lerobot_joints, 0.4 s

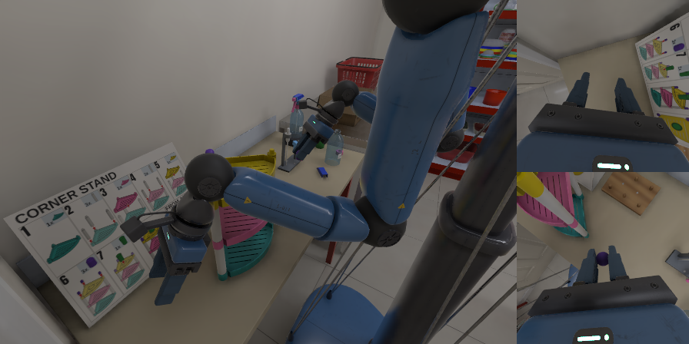R joints -23 -24 141 12 -85 160, 339 -57 1074, 39 39 -83, 71 -71 0, 23. L joints 39 -10 128 -12 -90 -159, 345 485 1054, 23 45 -86, 89 -46 0, 48. Torso joints 831. Base. Camera 55 606 1460, 47 -70 -54, -83 -56 0
{"right_j1.pos": -22.6, "right_j2.pos": -24.2, "right_j3.pos": 141.0, "right_j4.pos": 12.2, "right_j5.pos": -85.1, "right_j6.pos": 159.8, "right_grip.pos": 24, "left_j1.pos": 38.6, "left_j2.pos": -9.8, "left_j3.pos": 127.6, "left_j4.pos": -11.9, "left_j5.pos": -89.8, "left_j6.pos": -158.5, "left_grip.pos": 51, "t1.pos": 831.5, "forward.pos": 0.0, "left.pos": 0.0, "turn_left.pos": 0.0}

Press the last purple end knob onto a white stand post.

{"right_j1.pos": -33.0, "right_j2.pos": -9.5, "right_j3.pos": 144.1, "right_j4.pos": 12.1, "right_j5.pos": -102.5, "right_j6.pos": 164.5, "right_grip.pos": 0, "left_j1.pos": 38.6, "left_j2.pos": -9.8, "left_j3.pos": 127.6, "left_j4.pos": -11.8, "left_j5.pos": -89.8, "left_j6.pos": -158.6, "left_grip.pos": 51, "t1.pos": 831.5, "forward.pos": 0.1, "left.pos": 0.1, "turn_left.pos": 0.0}
